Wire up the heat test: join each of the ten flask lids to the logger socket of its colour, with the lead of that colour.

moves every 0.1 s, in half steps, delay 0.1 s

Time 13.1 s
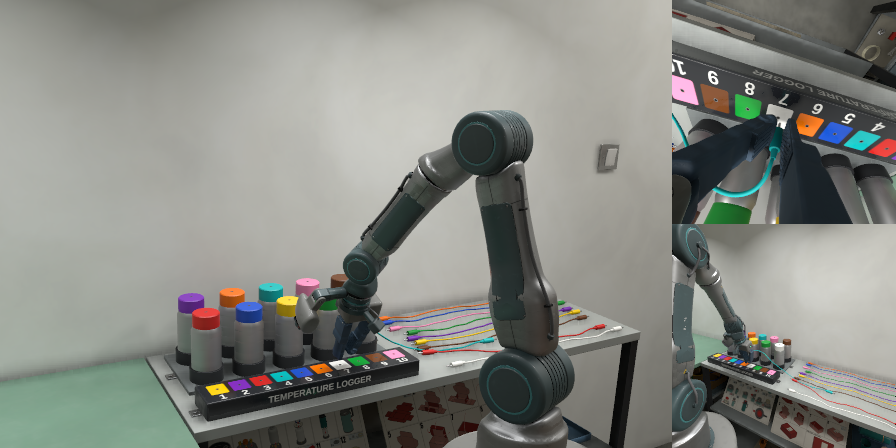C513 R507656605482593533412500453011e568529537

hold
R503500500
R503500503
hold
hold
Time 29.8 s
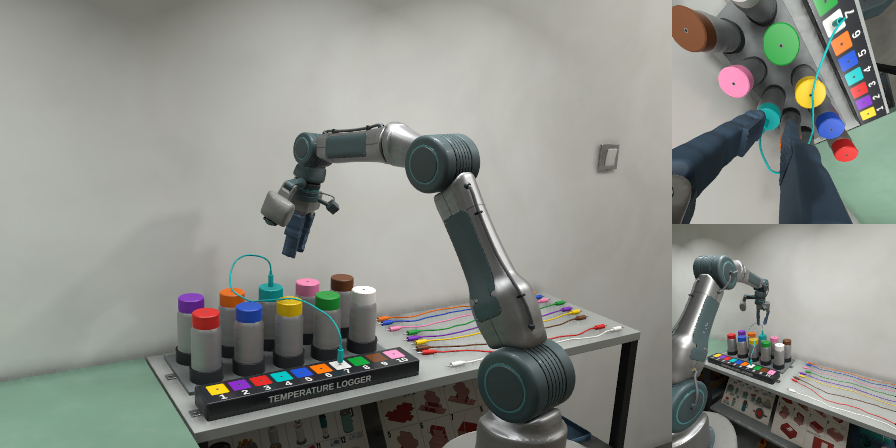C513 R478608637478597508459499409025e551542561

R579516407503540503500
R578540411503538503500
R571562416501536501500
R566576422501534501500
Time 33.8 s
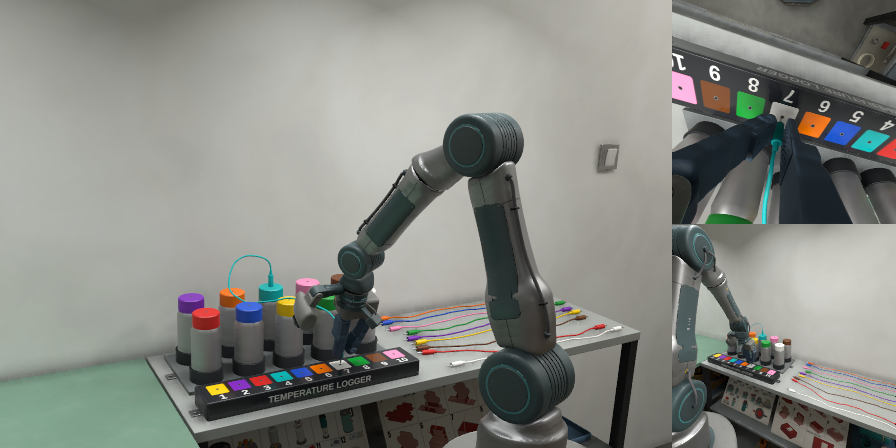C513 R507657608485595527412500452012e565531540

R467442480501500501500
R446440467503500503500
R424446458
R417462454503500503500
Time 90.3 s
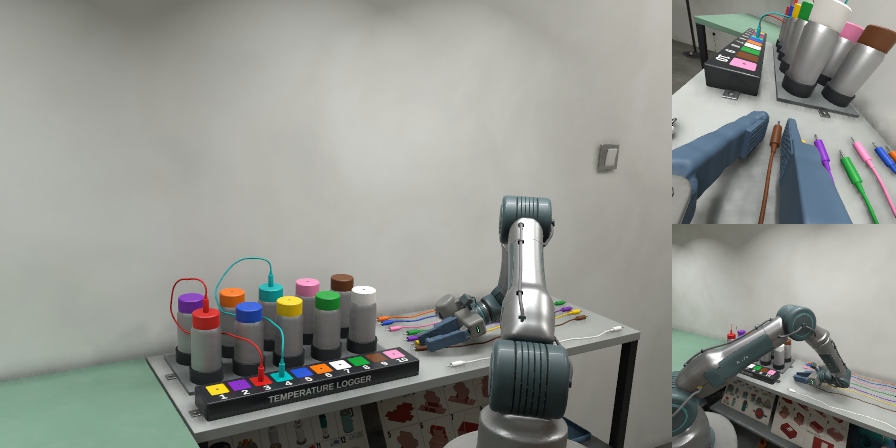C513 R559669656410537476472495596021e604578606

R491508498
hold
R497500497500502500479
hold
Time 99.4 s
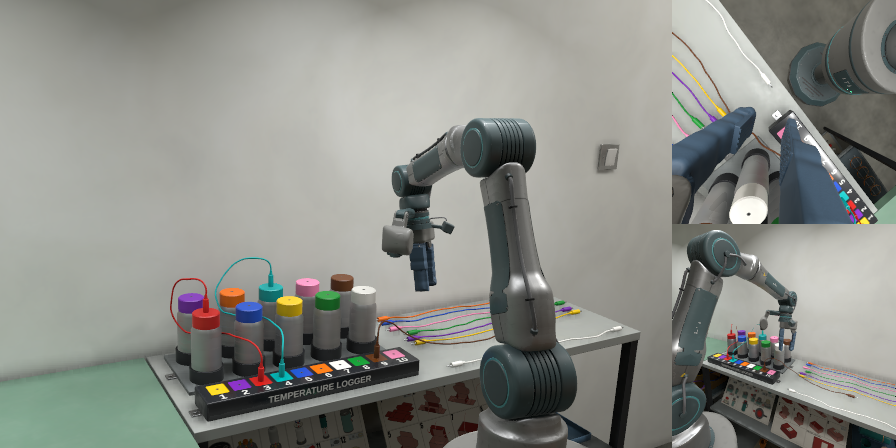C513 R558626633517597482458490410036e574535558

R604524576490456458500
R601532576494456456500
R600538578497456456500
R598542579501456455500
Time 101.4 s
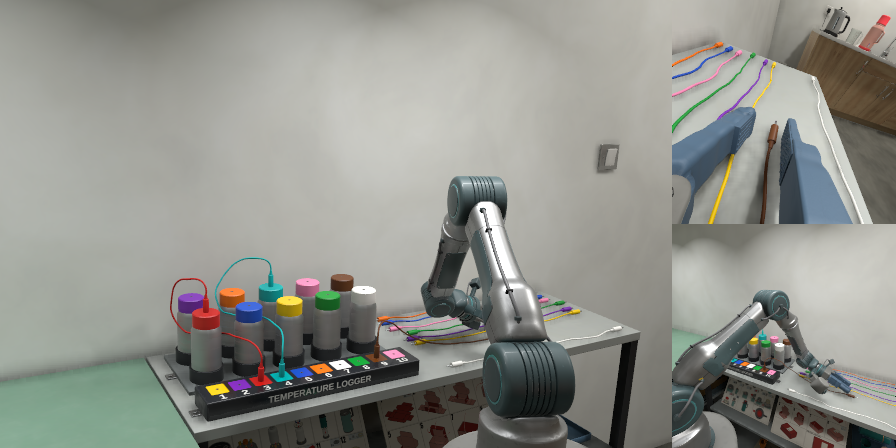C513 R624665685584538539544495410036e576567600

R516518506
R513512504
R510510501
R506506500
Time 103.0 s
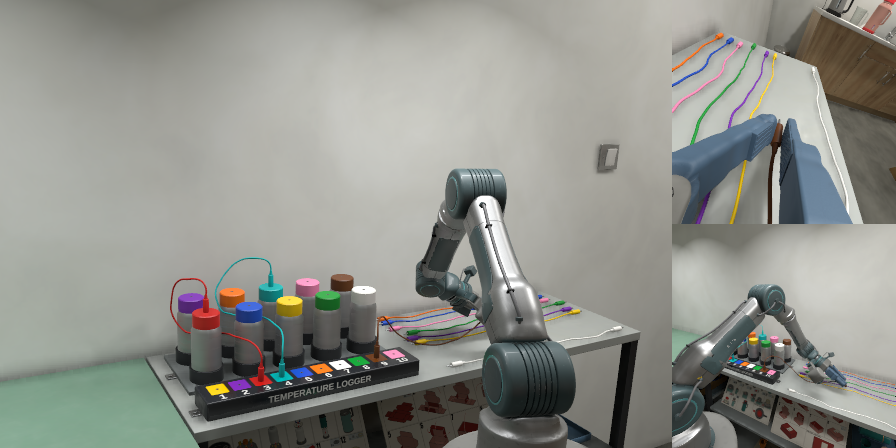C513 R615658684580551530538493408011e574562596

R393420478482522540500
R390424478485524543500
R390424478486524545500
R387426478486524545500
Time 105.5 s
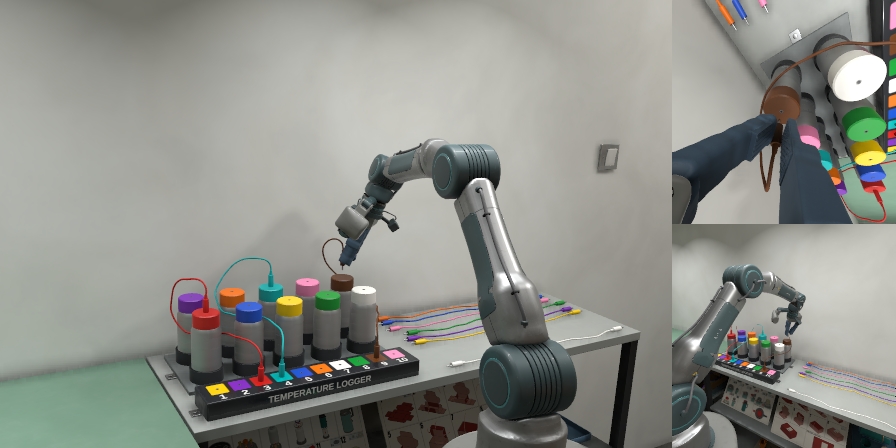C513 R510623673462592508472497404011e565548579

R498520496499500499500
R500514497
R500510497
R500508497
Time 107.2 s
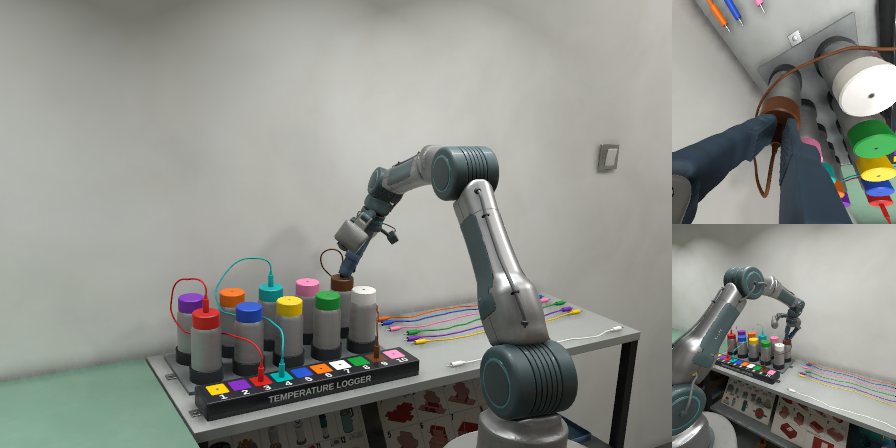C513 R510631673463592508472498404011e565549580

R501522496
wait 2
R501512496
R501504496
R501498496
R500494497
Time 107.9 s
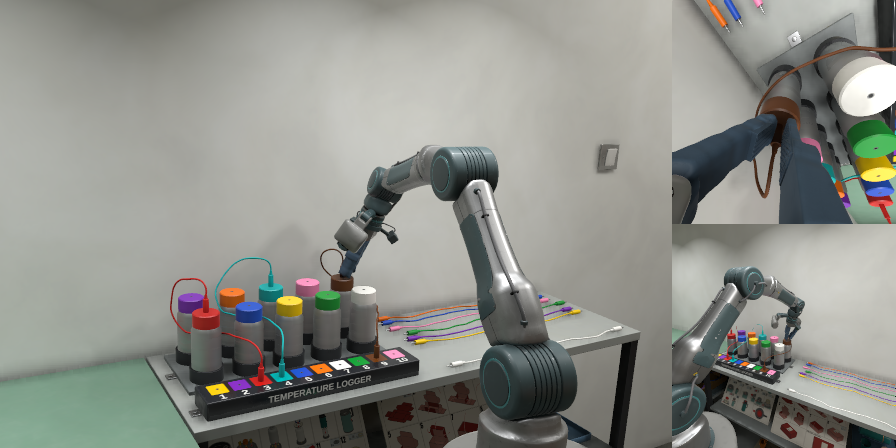C513 R511631673464593508472497404011e565549580

hold
hold
R501494496500500500511
hold
hold
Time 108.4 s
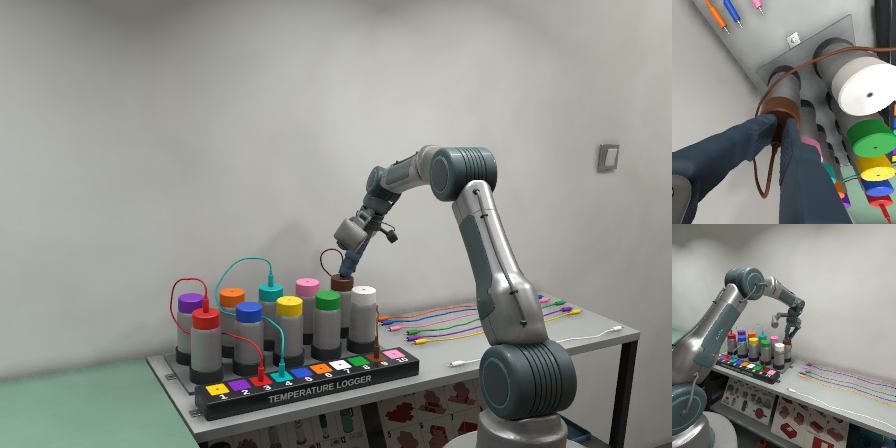C513 R511631673464593507472496404011e564550580

hold
hold
hold
R503494494
R514476491499502499500
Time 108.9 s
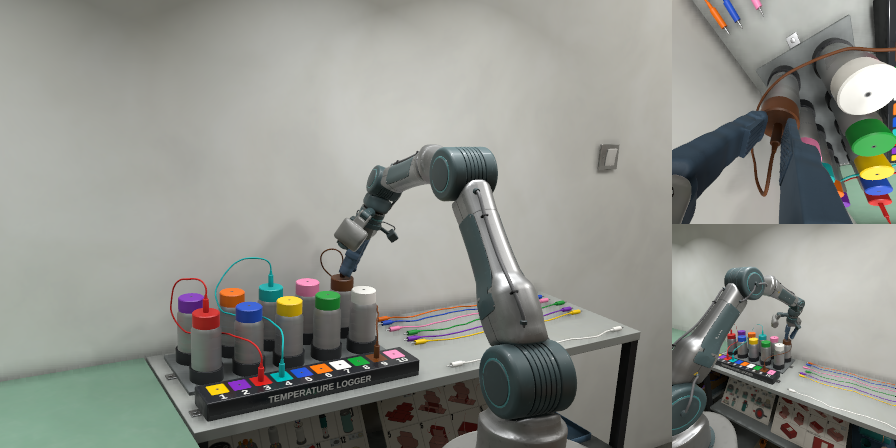C513 R511630673464593507472496404022e564550580

R524450489498506496500
R522420490495518487500
R517402491489532479500
R512408492485542475500
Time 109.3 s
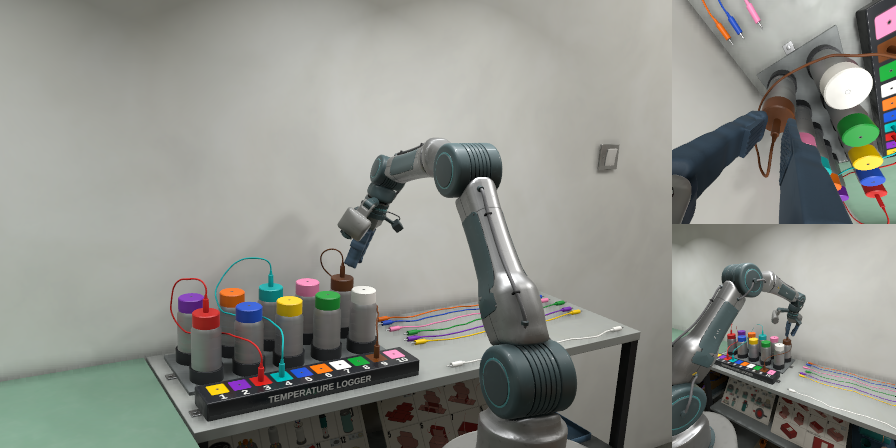C513 R514621671468594507467495406022e566547577

R515426492480548474514
R525450488479552475500
R539468481481554480500
R551484476479554484500
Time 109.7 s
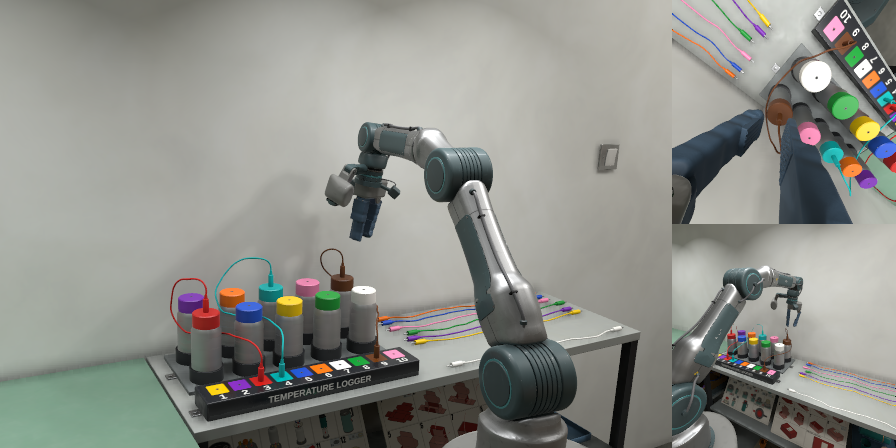C513 R518606670486599502437493423035e562550580

R560494476478554485500
R563508479477554487500
R566518479477554490500
R566524479474554493500
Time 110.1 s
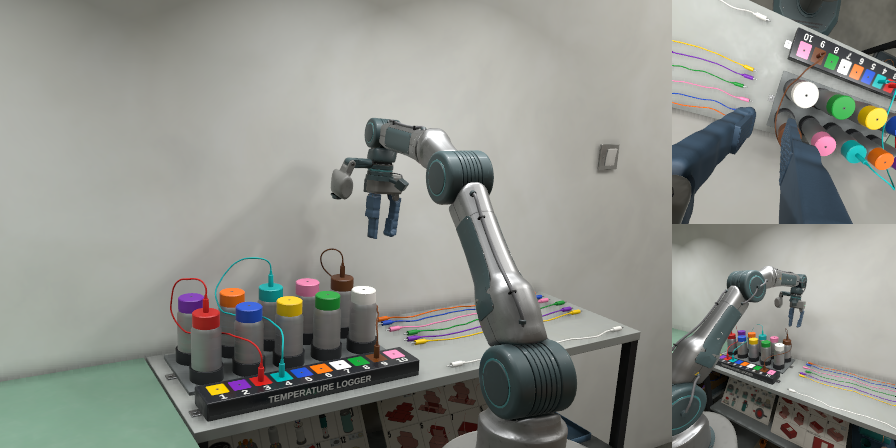C513 R530604666495599490411491455036e564552583

R564528480473554494500
R559536486470552497500
R556542489469550499500
R552548496467550500500
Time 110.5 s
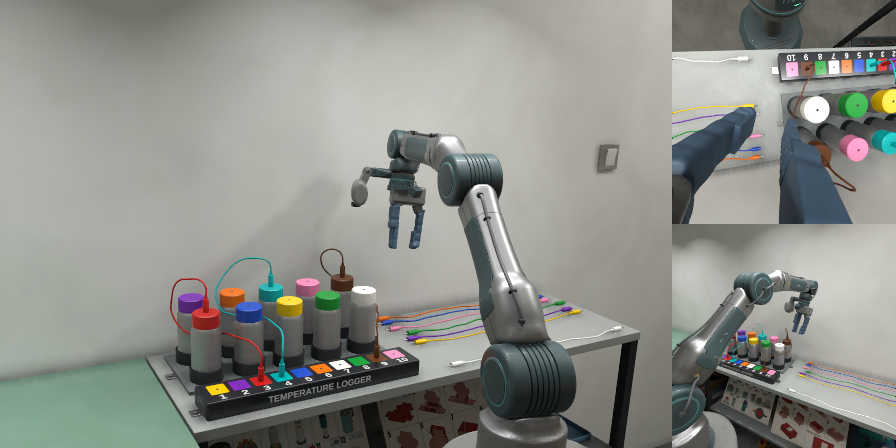C513 R543611662492596473401490494036e570554587

R548550498466550504500
R543552501466550507500
R537554504465548512500
R531560507467546516500
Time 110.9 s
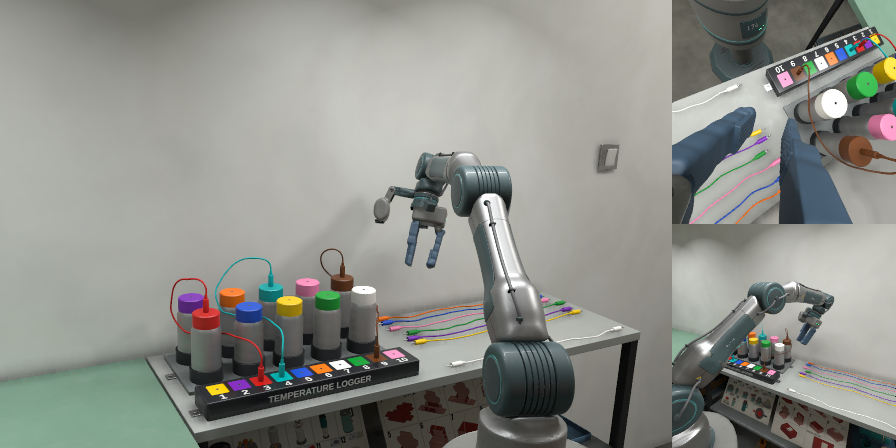C513 R553622662476587457406490533036e578561596

R530564511467546519500
R527566511467546521500
R525568514468546523500
R522574515470546527500
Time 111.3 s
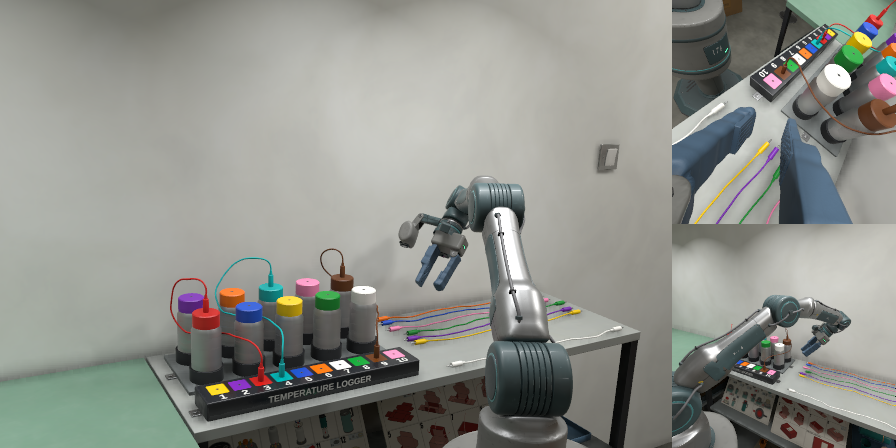C513 R559635665450570450424491564036e589572604

R518580516473544530500
R511586515476542529500
R505586513481536526500
R497572506488524519500
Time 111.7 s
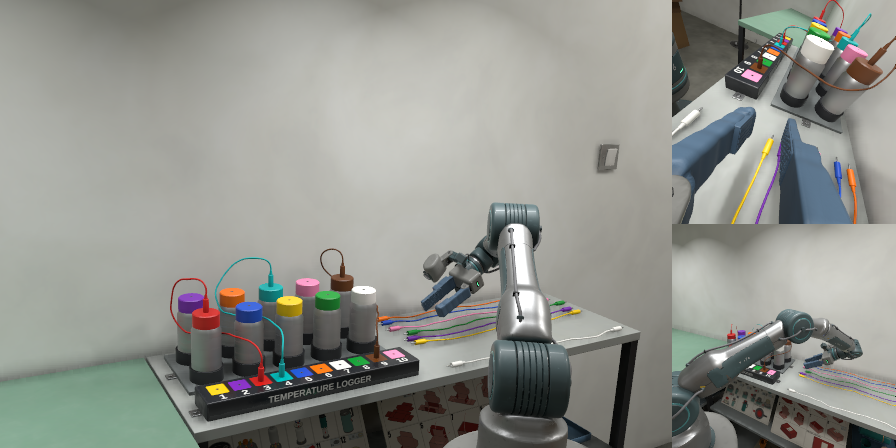C513 R563652669423547458449494586036e600584610

R493554502493514510500
R493528499
R497508497
R500496497503500500500
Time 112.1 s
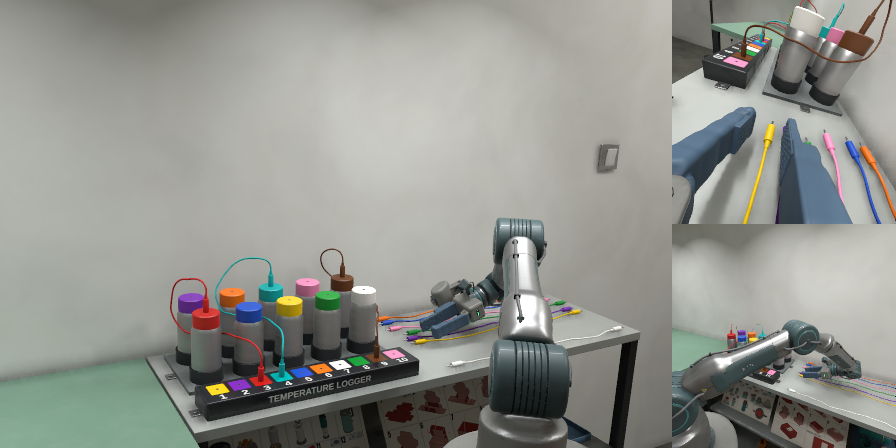C513 R562665670414537465461496592036e603591613

hold
hold
R492508488500498500485
R486520477
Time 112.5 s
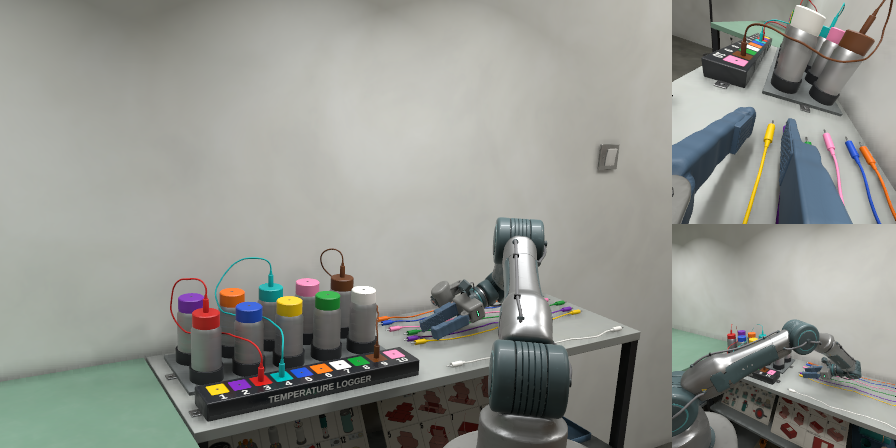C513 R562665670414537466461495592036e603591613

R483524477
R487518485
R488514492
R488512495
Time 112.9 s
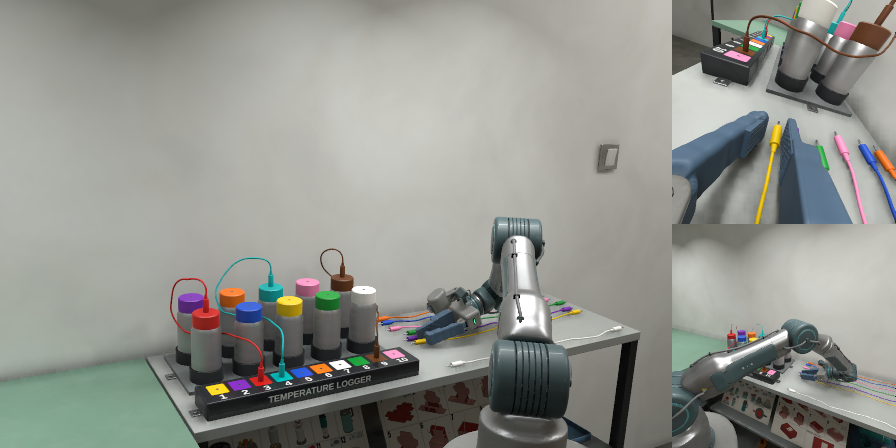C513 R559669667414537465460495592021e602591613

R493506496
R496504496501500499479
hold
hold
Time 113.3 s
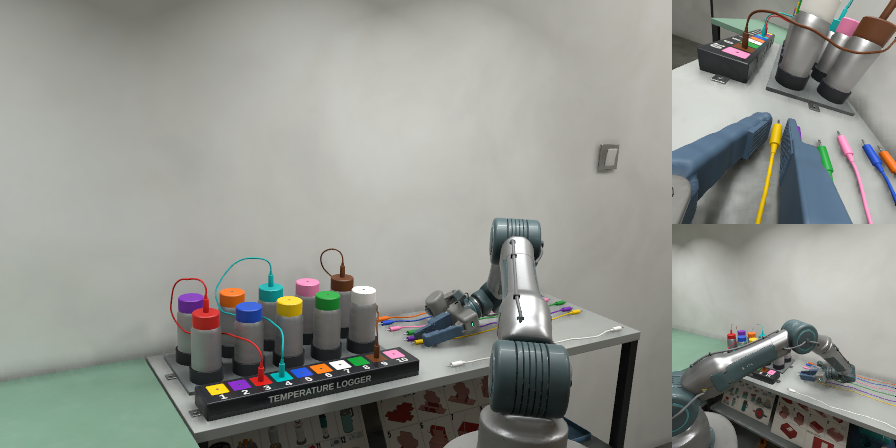C513 R558671666414537465460494592012e601591613

hold
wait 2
R497478494500498497500
R500450494503494494500
R507414490507488490500
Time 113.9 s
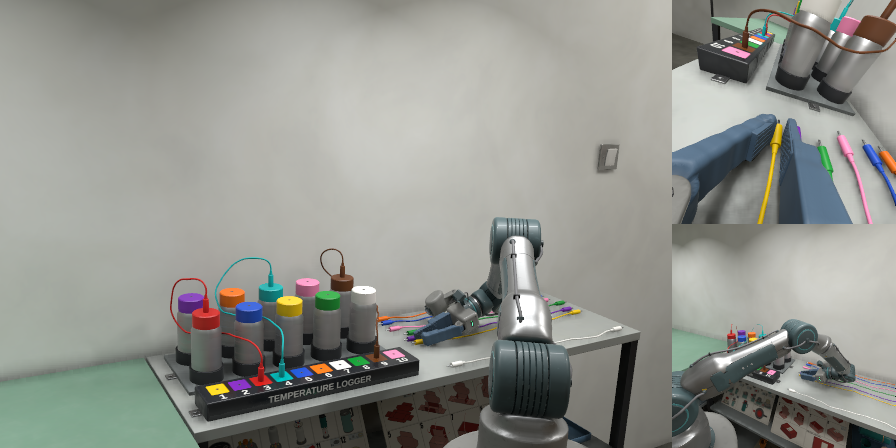C513 R558670666414538465460495591011e601590613

R515394484512482484500
R514382475517474478500
R513378468521468474500
R507380460524464471500
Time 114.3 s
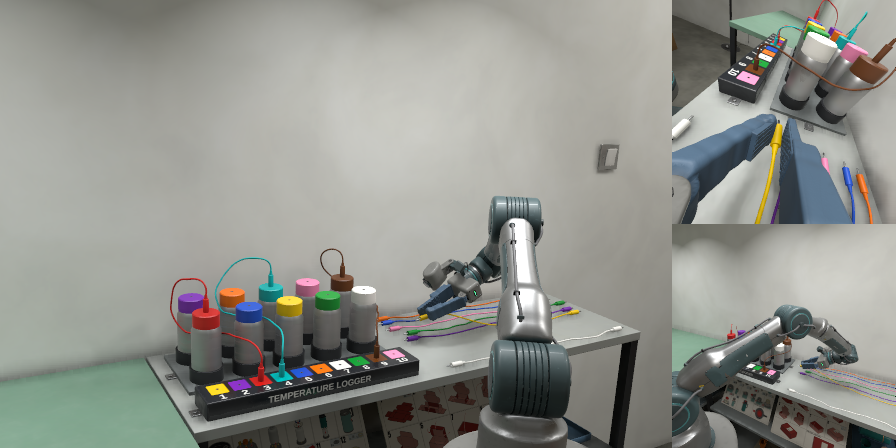C513 R560650663424550458449493585011e598576606

R501384452527462470500
R490394442531460472500
R480406433534460472500
R464422424536462473500
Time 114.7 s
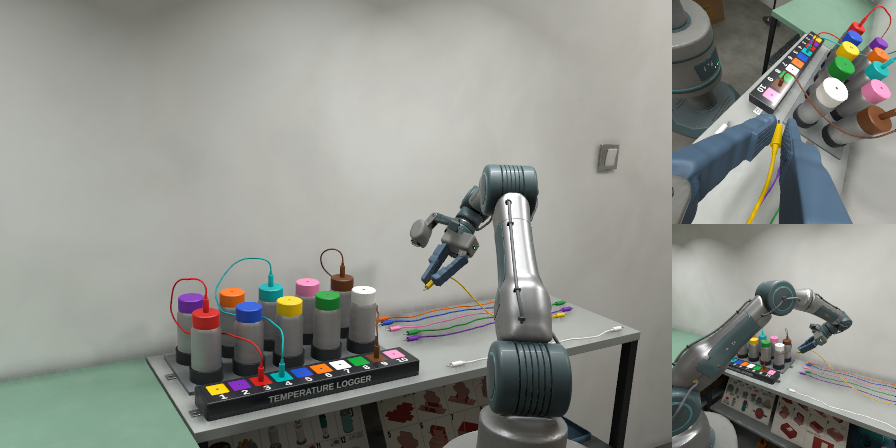C513 R560627654448572454427491567011e589557592

R452436416537464477500
R438452408537464480500
R428466404540462483500
R418482403540462485500
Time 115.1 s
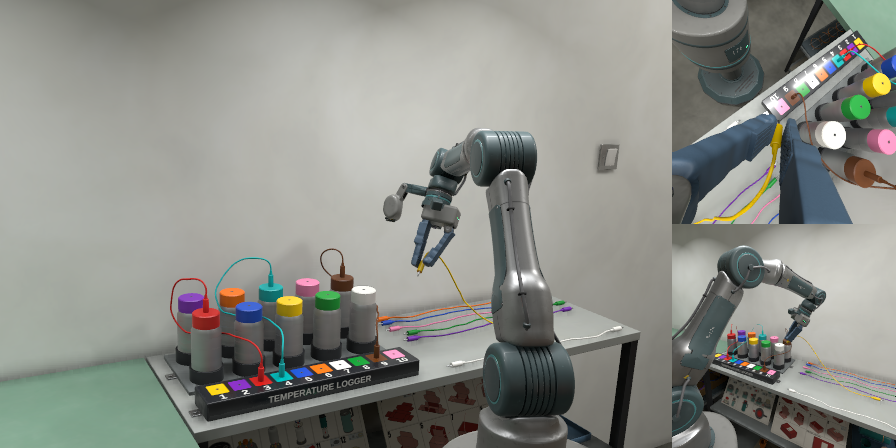C513 R551614638474590465410490543011e580539568

R414494405541464488500
R411508411538466491500
R408520416538464494500
R406536425537462498500
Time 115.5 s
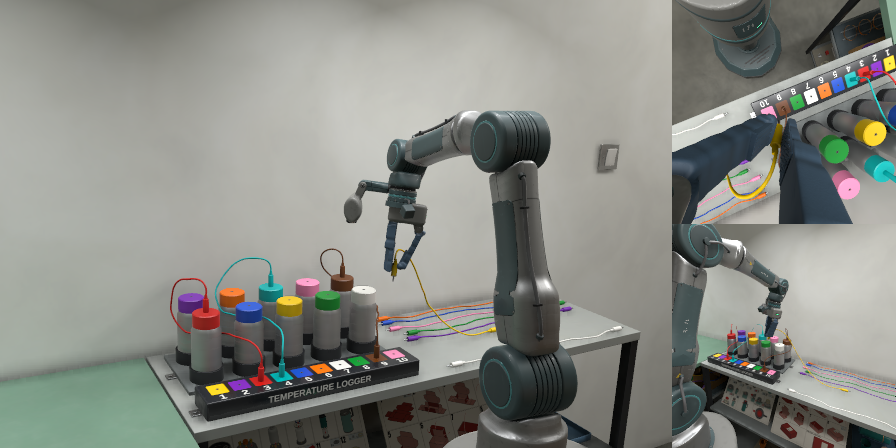C513 R533613619490599488401492515011e576529541

R406548434538460502500
R411564446537458504500
R416576459536458505500
R422590472531458507500
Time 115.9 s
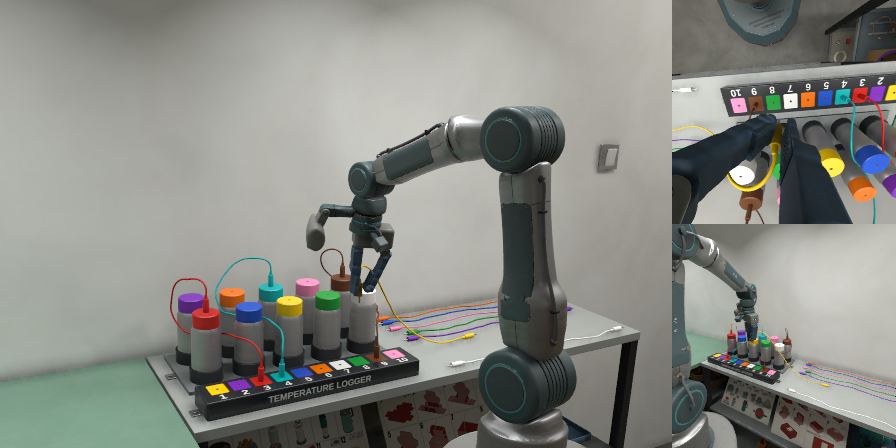C513 R514623605491599513402494484011e578527529

R433600482526462510500
R451598491520470510500
R467590497515478508500
R482572499507488504500
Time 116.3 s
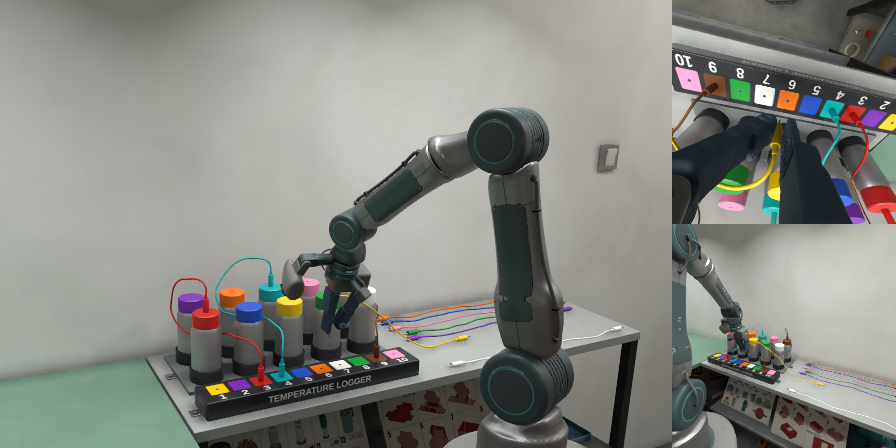C513 R499642601481594529410495457011e572528531

R492554500503494503500
R500528500
hold
hold
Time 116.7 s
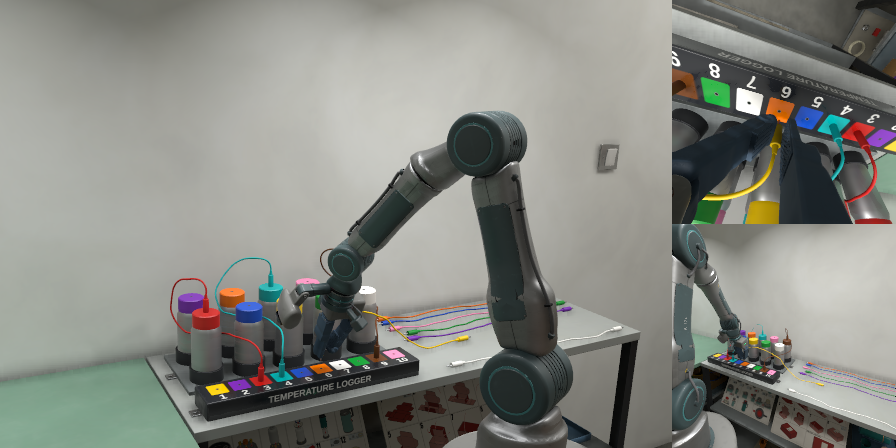C513 R496654600477592531413495451011e565530536

hold
hold
hold
R501498501
R503498503
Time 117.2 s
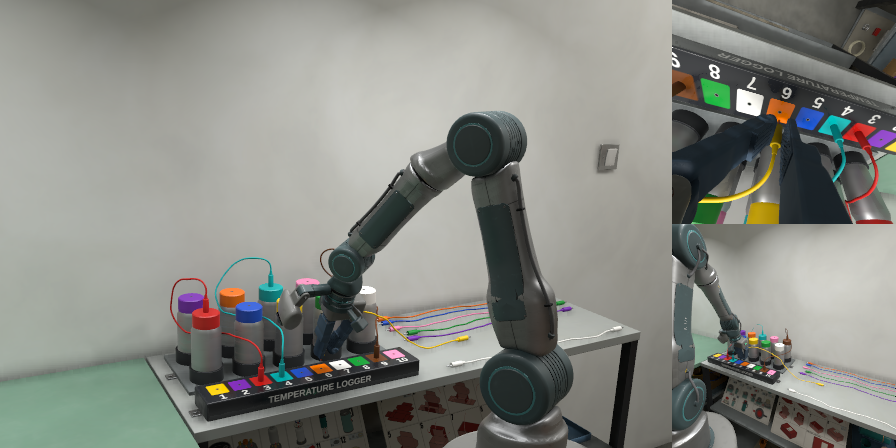C513 R497654601477592531413495451011e565530536

hold
R503498500
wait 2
R501510499501500499500
R500520497
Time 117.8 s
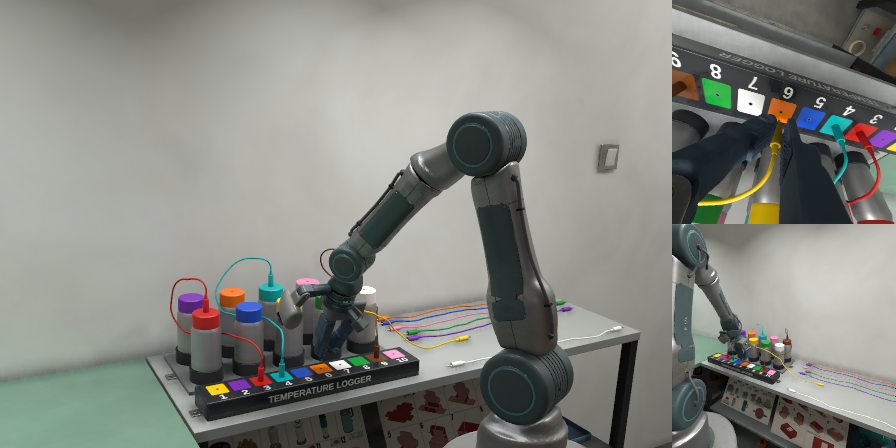C513 R497654601477592531413495451011e565530537

R500520497501500499500
R501512499
R503510497
R503510497
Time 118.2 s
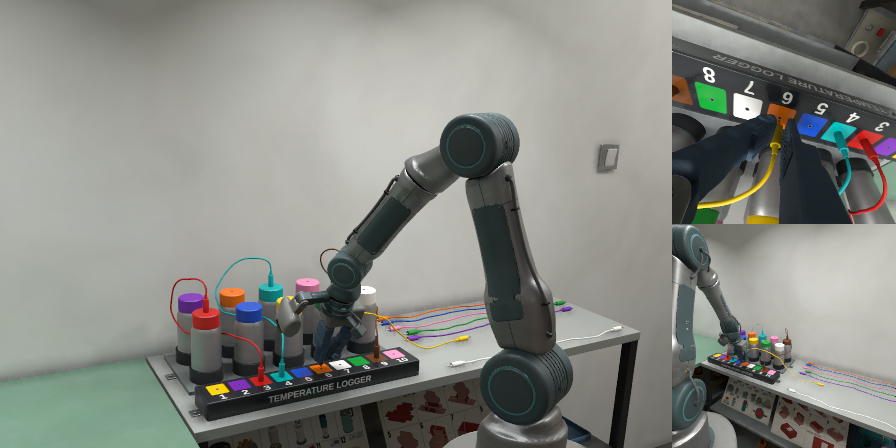C513 R497658601478592531413496451011e563531538

R501510499
R500510500
hold
hold
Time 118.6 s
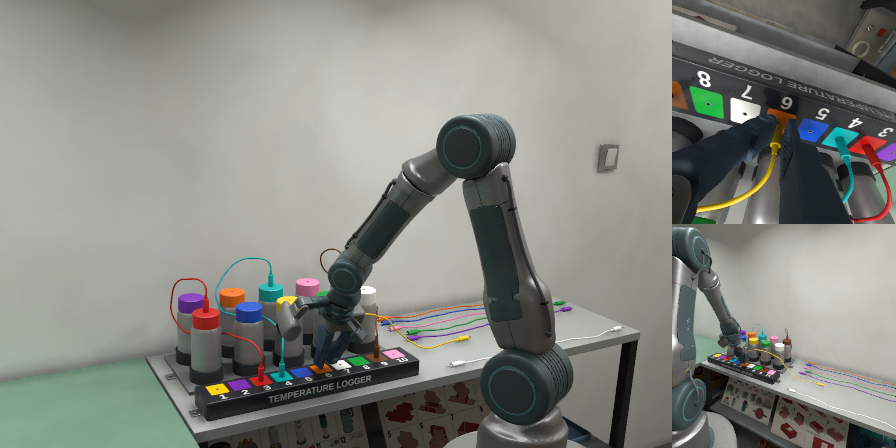C513 R497660601478592531413496451011e561531539

R501500499
hold
R501500499500500500511
hold
hold
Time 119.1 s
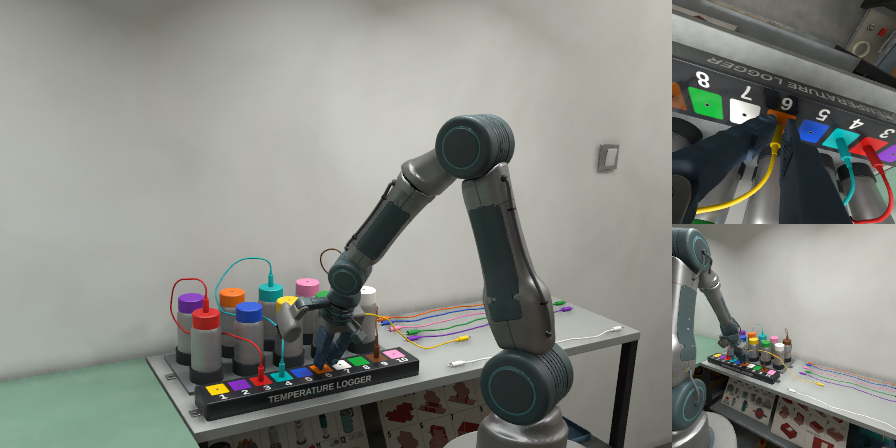C513 R497661601478592532413496451011e561532539

hold
hold
R501494499
R501490496
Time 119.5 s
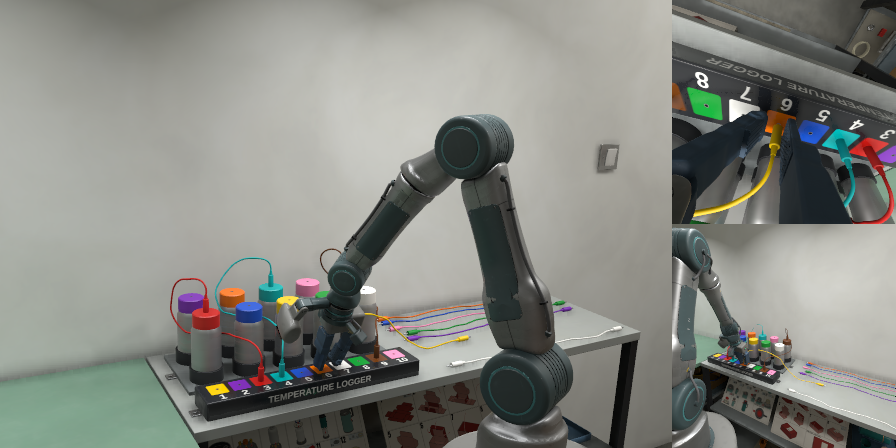C513 R497661601478592532413496451022e561532540

R506472487499500499500
R515452478496498499500
R523422483488494495500
R531400496481488491516
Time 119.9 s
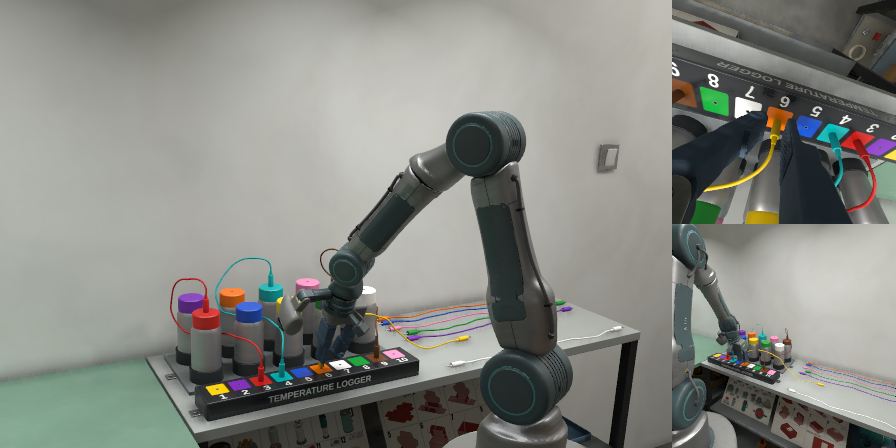C513 R498654598479593529413496450022e565530536

R540388515472478486500
R552388529468470482500
R567400545466464477500
R583416554466462475500
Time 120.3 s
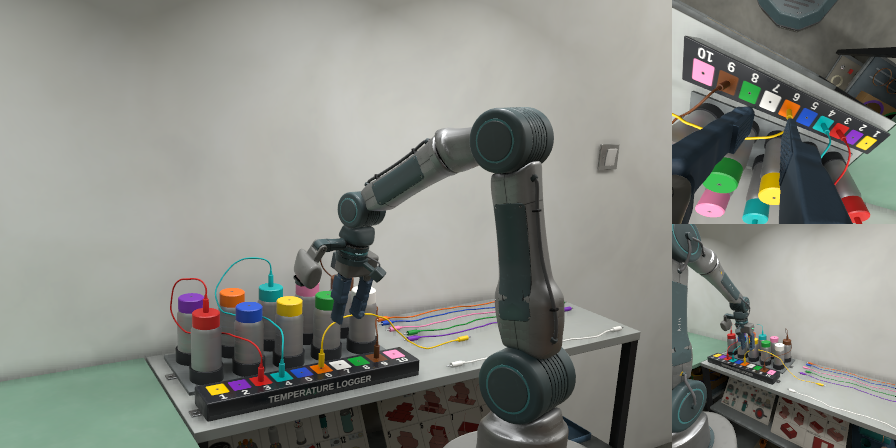C513 R507632602486599509422494437038e574528532

R598438559470458473500
R606454559475456471500
R610468560477454471500
R612480561480454468500
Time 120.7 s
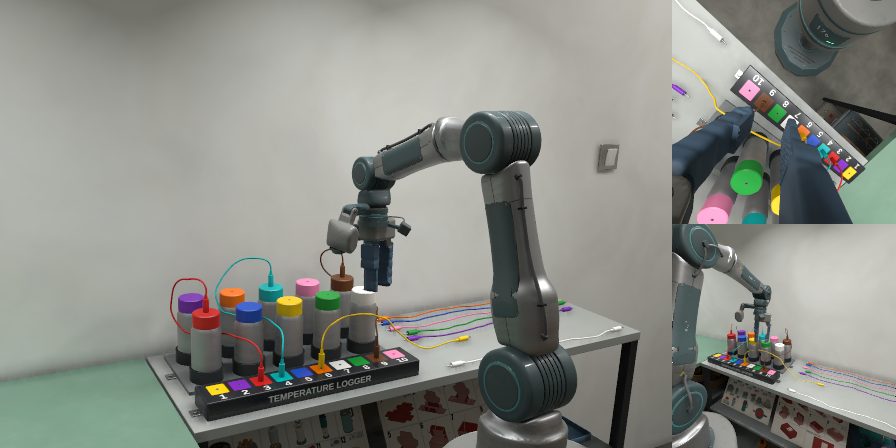C513 R527620613504599487443492418038e572530542

R613490563484454467500
R612498561487454467500
R608504560490454466500
R603512562493452466500
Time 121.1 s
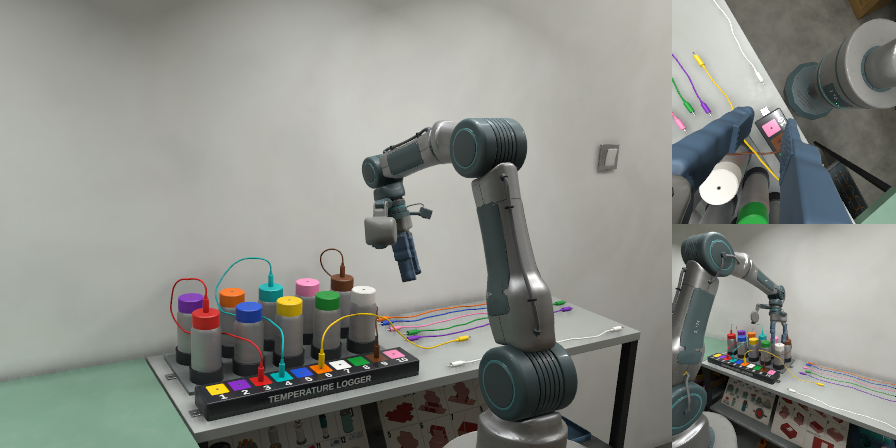C513 R550618626530594482471491405038e569534554

R596520561497452465500
R591526561500452465500
R581532563503454464500
R572538563504454463500
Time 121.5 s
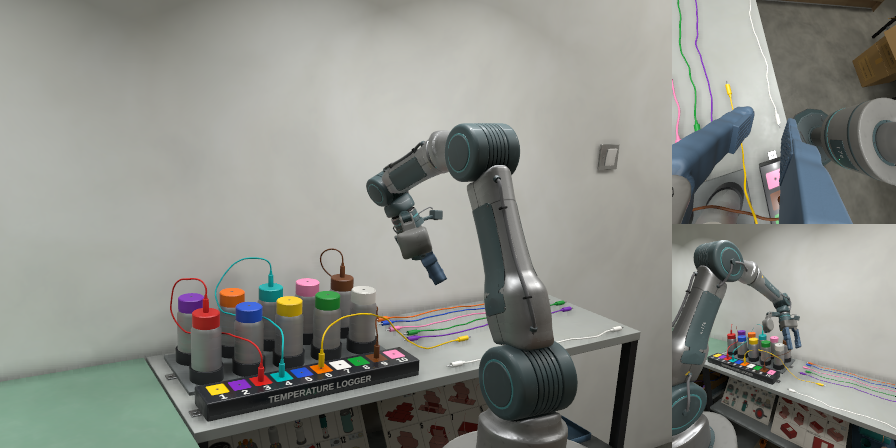C513 R569623639555584493502491400038e568537560

R562548562508454461500
R552554561512454463500
R542564560515454465500
R535570562517456467500
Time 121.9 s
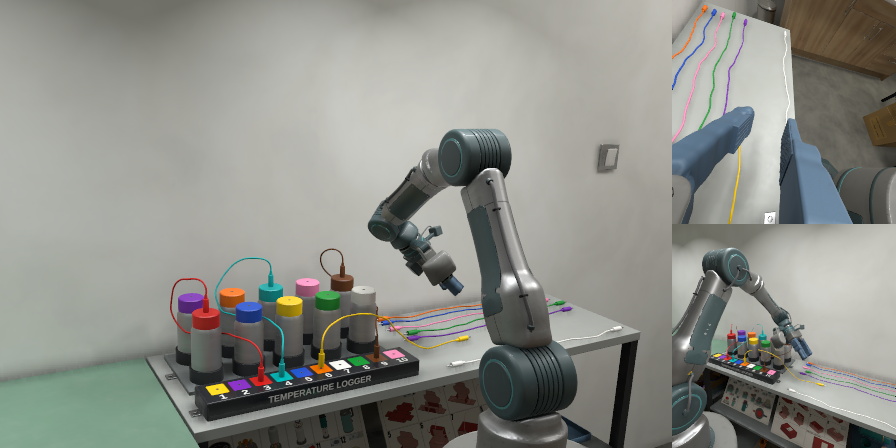C513 R581633652572567518530492405038e566539565

R528582561520456467500
R521592560520458469500
R515594549519464476500
R513586539515472484500
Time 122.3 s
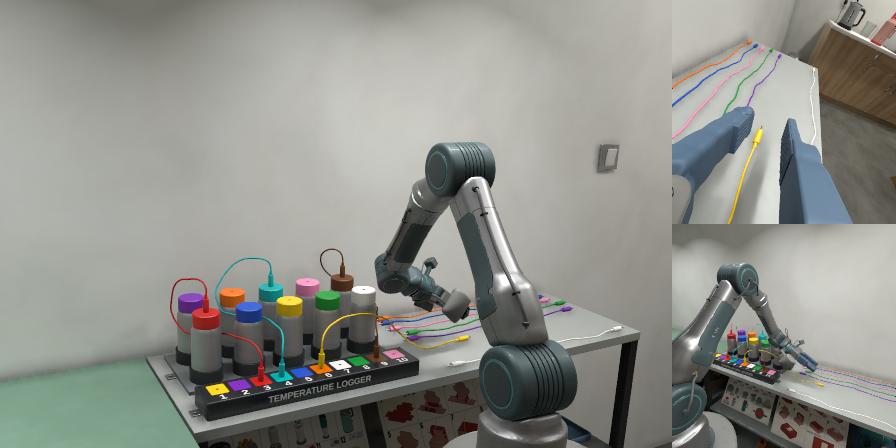C513 R587651664576546546555493417038e562547576

R511570526511482491500
R509552517507490495500
R506528505
hold
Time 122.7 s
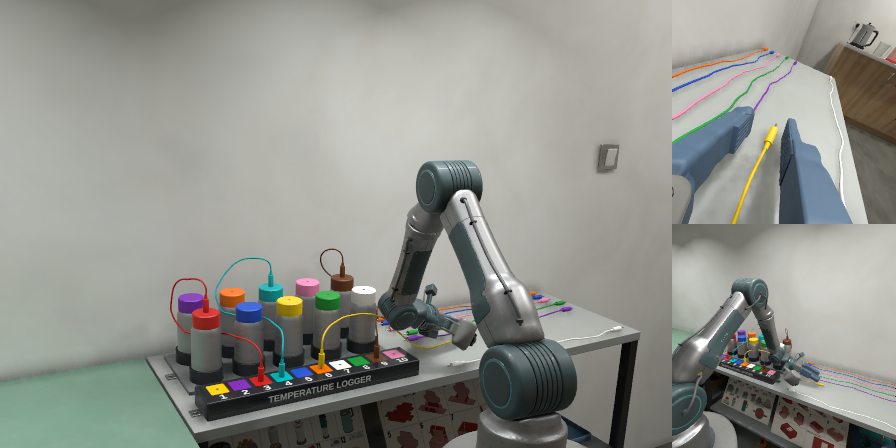C513 R589664670573537557563495422038e559557587

hold
hold
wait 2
R498496496
hold
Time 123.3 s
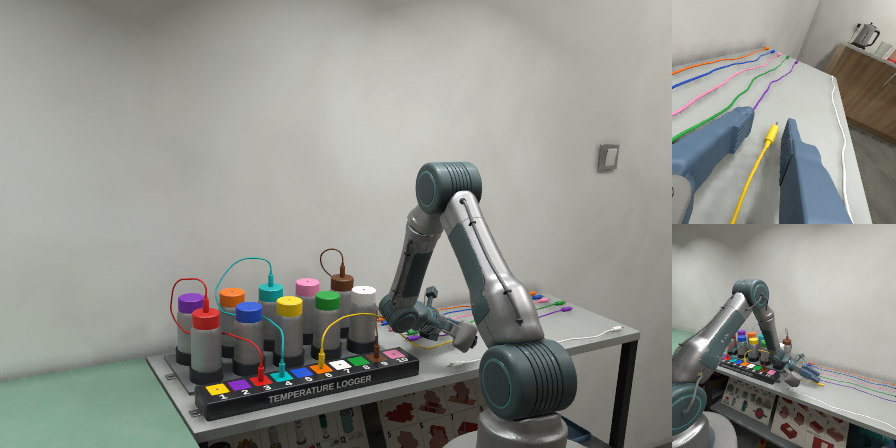C513 R589665669573538557563495423038e559558588

hold
hold
R505510507500500500488
R511520515500498500500
R513524515
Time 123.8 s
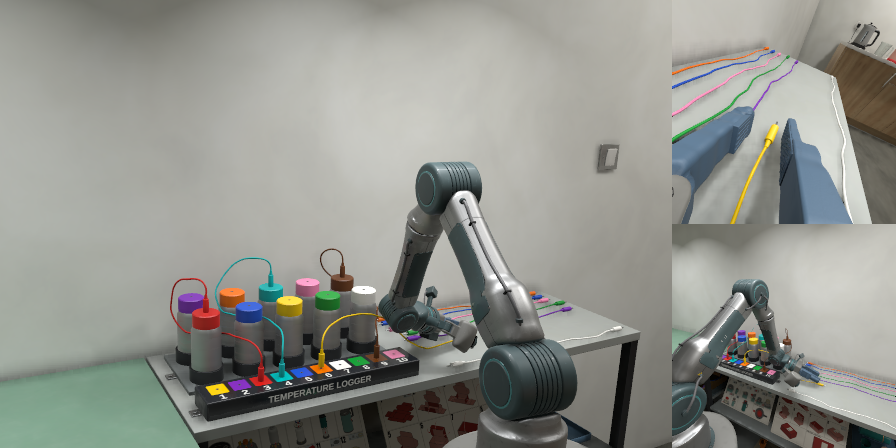C513 R590665670573538557563495423038e559559589

R513516509
R512512505
R510512504
hold
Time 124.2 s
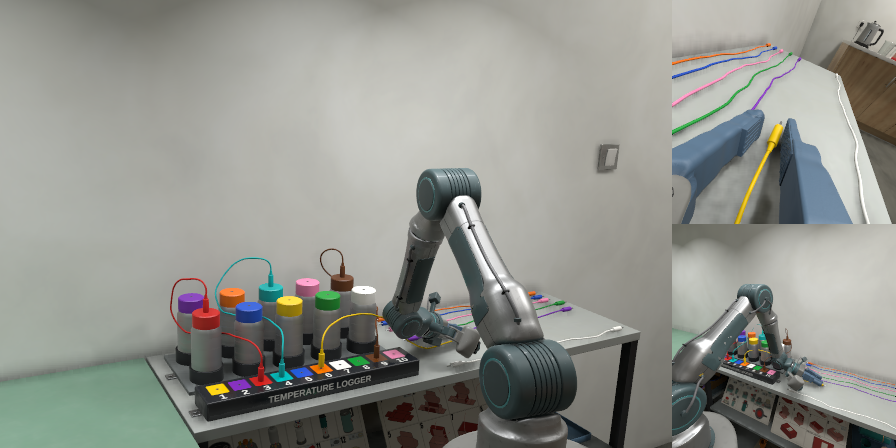C513 R592670673572538558564495423026e560562592

R504502498
R504502498499500499474
hold
hold
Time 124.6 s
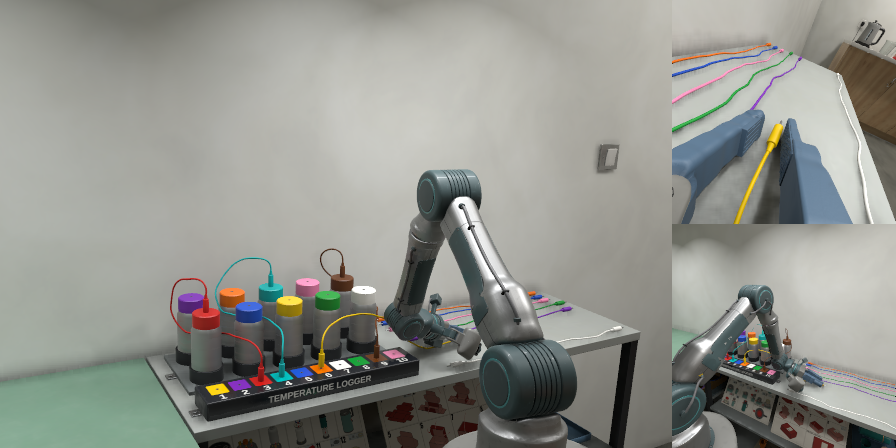C513 R593671673572538558564496423026e560563593

hold
hold
hold
hold
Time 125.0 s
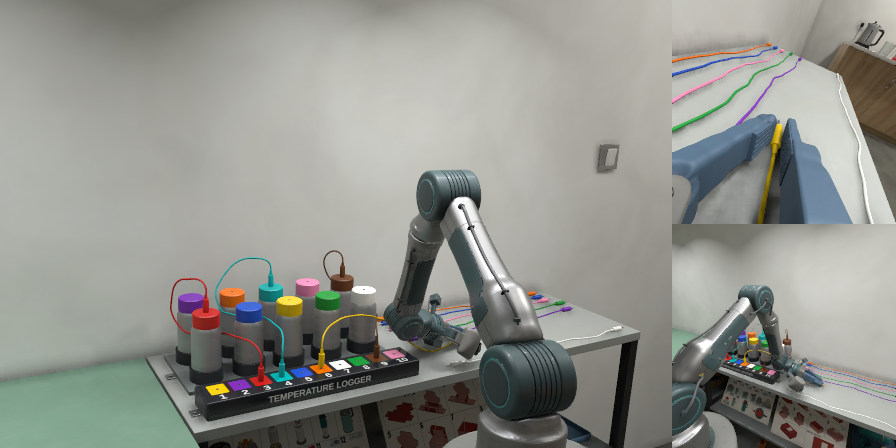C513 R593671673572537558564495423011e560563593

hold
R497478489499502501500
R488452481496504504500
R477416471491508510500
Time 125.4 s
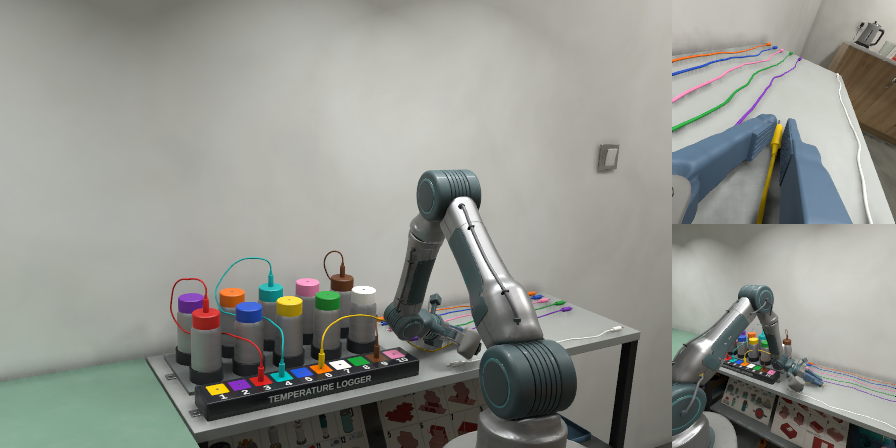C513 R593670673572538558564495423011e560562592

R473396467487512515500
R470382465484516518500
R469378463481520521500
R466376461480522525500
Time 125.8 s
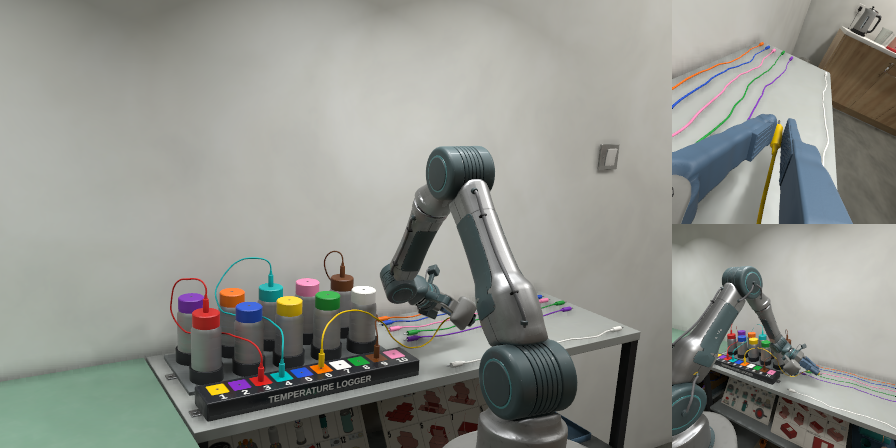C513 R588650667572549549559494419011e563547577

R461378459480522528500
R456380457480522531500
R448384456482524532500
R441390455480526533500
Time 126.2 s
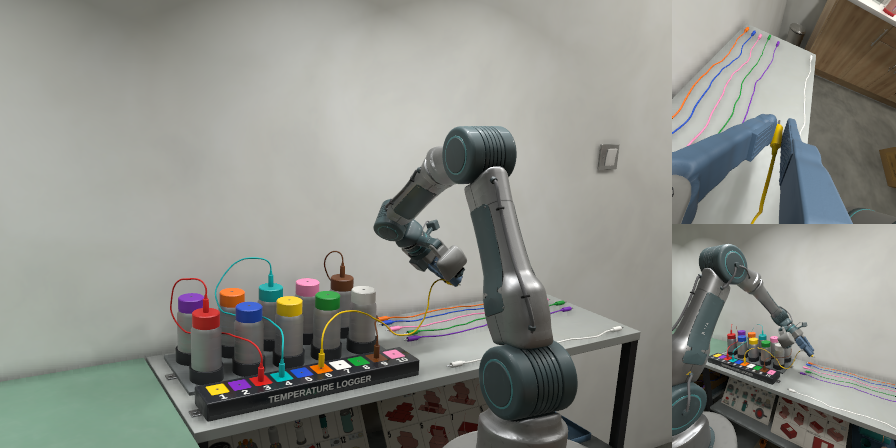C513 R580626659567568530547492412011e568537562

R433396452482526535500
R421406450485526535500
R411416446486528536500
R400428447488528537500
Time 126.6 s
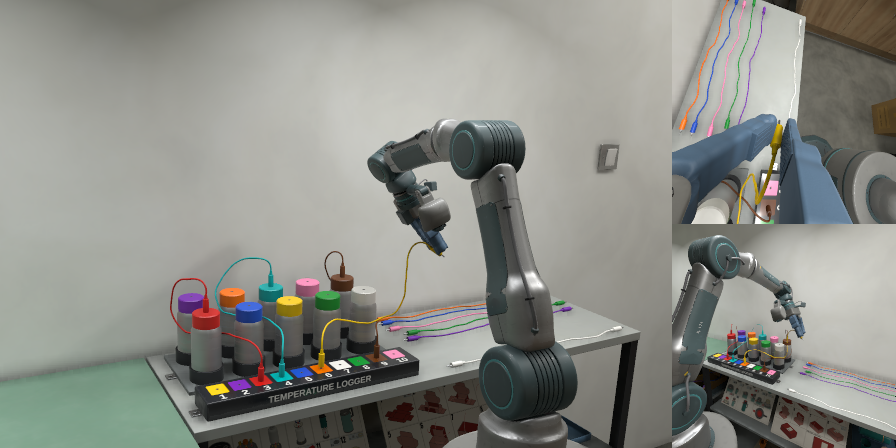C513 R566605649552585510533491406011e570535557

R393440448489528539500
R384454449492528539500
R377466450493528537500
R373480452496528537500
